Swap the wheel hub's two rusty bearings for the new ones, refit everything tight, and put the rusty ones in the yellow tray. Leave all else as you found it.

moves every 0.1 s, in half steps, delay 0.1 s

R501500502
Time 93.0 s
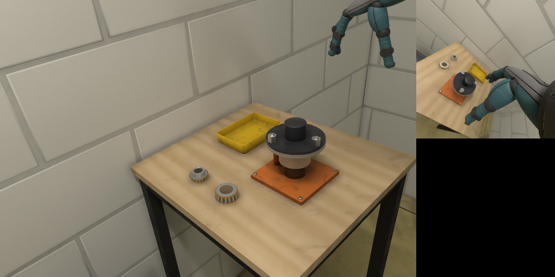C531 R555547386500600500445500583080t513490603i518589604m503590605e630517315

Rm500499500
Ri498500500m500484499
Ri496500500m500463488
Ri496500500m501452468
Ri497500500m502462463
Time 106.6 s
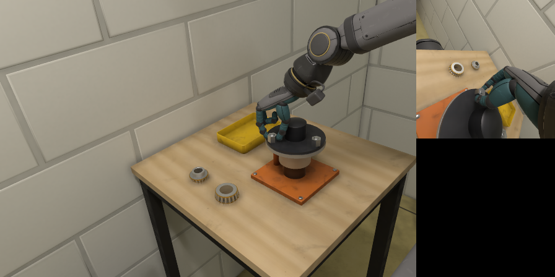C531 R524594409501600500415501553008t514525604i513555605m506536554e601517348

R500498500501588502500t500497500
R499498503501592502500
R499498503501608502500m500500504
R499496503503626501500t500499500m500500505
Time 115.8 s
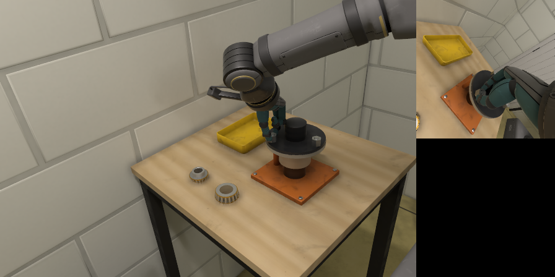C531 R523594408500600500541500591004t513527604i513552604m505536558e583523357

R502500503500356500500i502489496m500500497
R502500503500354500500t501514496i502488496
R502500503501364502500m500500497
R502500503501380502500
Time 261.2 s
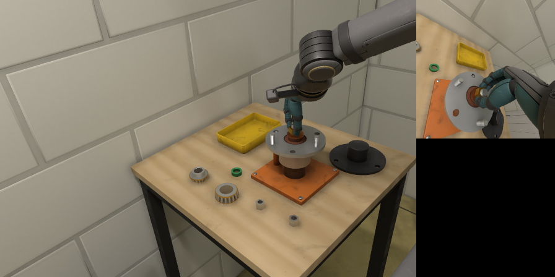C531 R535592410501600500490500600018t513525604i520555605m505556604e602517346

R501498502498396501500i499492498
R502498503501392502500t501516495i499492498m500492498
R501498504501400502500t500515495
R501498504501408502500m500491497
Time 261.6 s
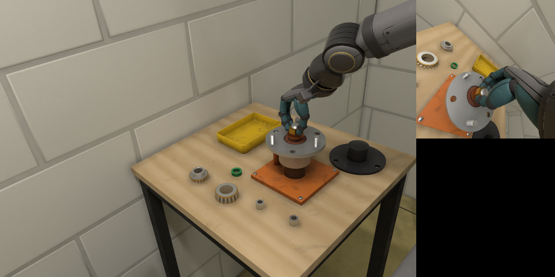C531 R536592410501600499436501577017t514525604i520554605m505555605e607517342

R501498504501410502500
R501500504501404502500
R499500503501394502500
R499498503501378502500
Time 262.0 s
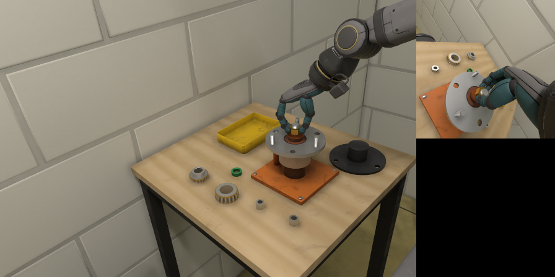C531 R536592410501600500408501539017t514525604i520554605m505555605e607517347

R498498504499364503500
R498498504499356503500
R498498504499354503500e395536580
R497498502498354501500t498517494m500493497
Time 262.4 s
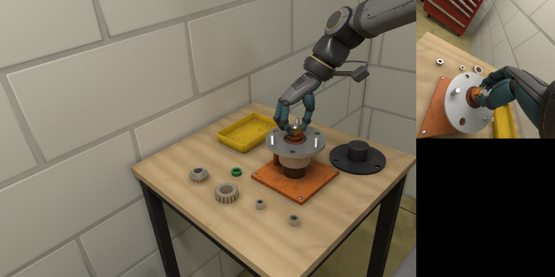C531 R536592410500600501407501463017t515524604i520554605m506554605e593520358

R498498501498354501500
R498498501497354499500
R498498501499354498500
R498498501499354498500
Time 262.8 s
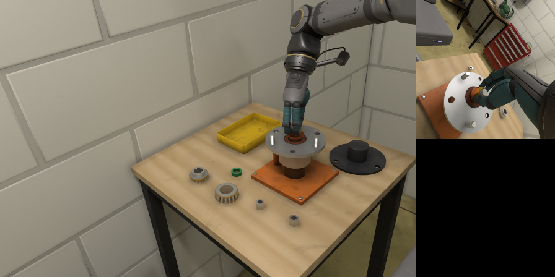C531 R536592411500600501465501406017t515524604i520554605m506555605e580529370

R497498499499376498500
R497498499497420499500
R497498499499462498500t498509498i499496499m500496499
Rt500501500i500499500m500499500
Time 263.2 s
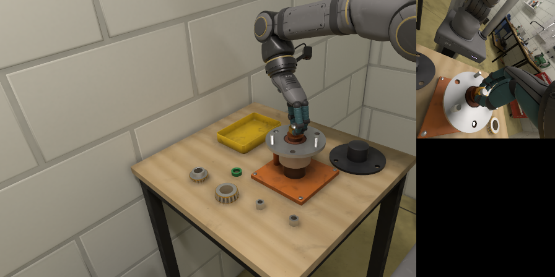C531 R536592411500600500519500402017t515525604i520554605m506555605e573535374

R499498498500518500500t500499500i500501500m500501500
R499500498500564500500t500499500i500501500m500502500e517480486
R500500500500608500500t499498500i500502500m500502500
R500500500499636498500t499498500i499502500m500503500
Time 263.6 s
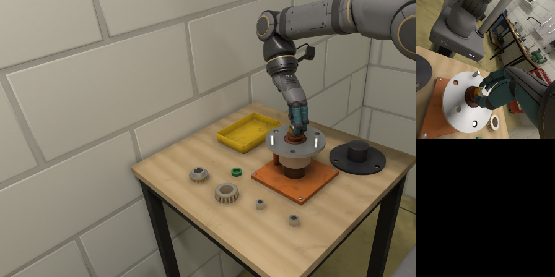C531 R535592411499600501493500400023t515522604i521557605m506557605e576532372

R501498502499644498500t499495500i499506500m500505500
R503496501500646500500t498494500
R503498501500646500500t498494500i500504500m500504500
R503498501500644500500t498497500
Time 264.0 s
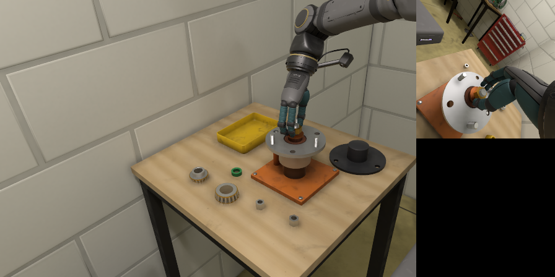C531 R536592411501600501415501447034t513515605i520562605m506562605e588523362

R501500502498644501500t499500500
R501500502500642500500
R501500502500636500500
R501498502500624500500m499500500
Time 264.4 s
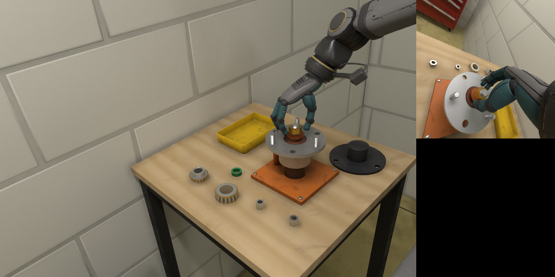C531 R536592410502600499401502515034t513516605i520562605m506563605e603518350

R499496503501612502500
R497496502502600503500
R497498502504592502500
R497498502501590502500
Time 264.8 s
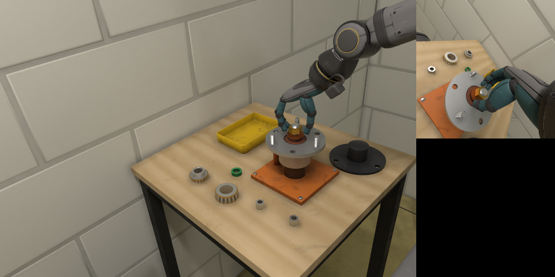C531 R536592410501600500432501573034t513516605i520562605m505563605e609517344

R499500503500596500500
R499500503500610500500
R501498504503614501500t500504500i500496500m500497500
R499496506503586501500t500509500i500491500m500491500
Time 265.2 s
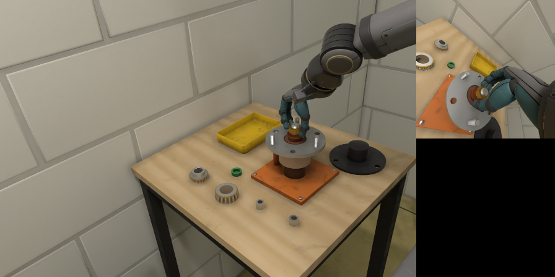C531 R536592410501600499478502597033t513516605i520562605m505562605e604517344

R501496504503548501500t500512500i500489500m500488500
Rt500504499i500498499m500499499
R501500502t501508498i499497499m500498499
Rt501514495i499494497m500496497
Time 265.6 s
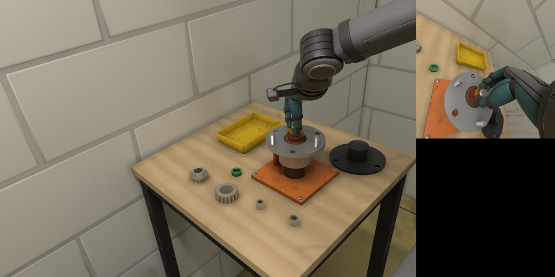C531 R536592410500600500498500600021t513523604i520556605m505557605e601517346

Ri499493498m500494498
Rt501515496i499491498m500493498
Rt501515496m500493498
Rt502516495i498491498m500492498
Rt502518494i498491497m500492497
R501500502500474500500
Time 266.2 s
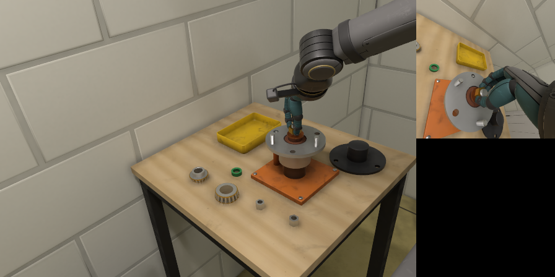C531 R536592410500600500498500600018t513524604i520554605m505555605e601517346

R501500502498432501500
R501500502498400501500
R501498502501390502500
R501498502501398502500
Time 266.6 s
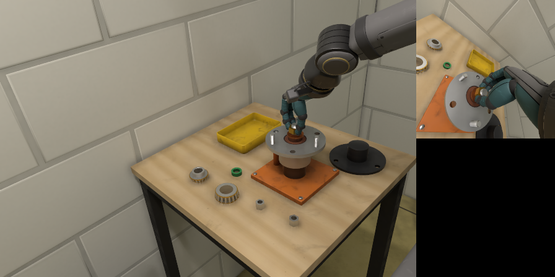C531 R536592410501600499455501589017t514525604i520554605m505555604e607517342

R499498503501406502500
R501500502501410502500
R501500502501406502500t499517494
R499500503500396500500
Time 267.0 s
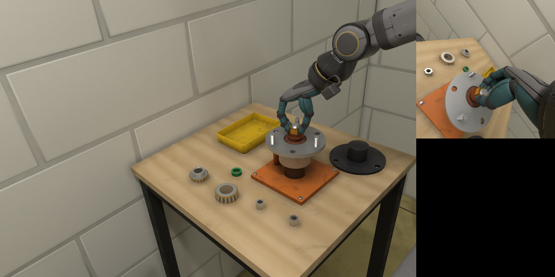C531 R536592410501600499416501554017t514525604i520555605m505555604e609517345

R499498503500378500500
R497498502501364502500
R497498502501356504500
R497498502499354503500
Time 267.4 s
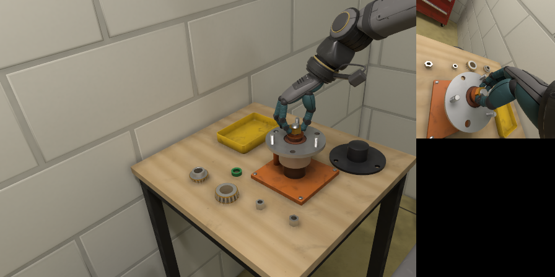C531 R536592410501600500401501485017t514524604i520554605m505555604e598519354

R497498502498354501500
R498498501498354501500e402554577
R498498501498354501500
R498500501497352499500
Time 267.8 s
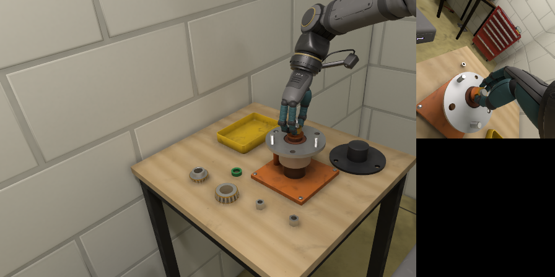C531 R536592411500600501454501411017t515524604i520554605m505554604e582526366

R498500501499352498500
R497498499499372498500
R497498499499416498500t497517494i499492498
Rt498511497i499495499m500496499
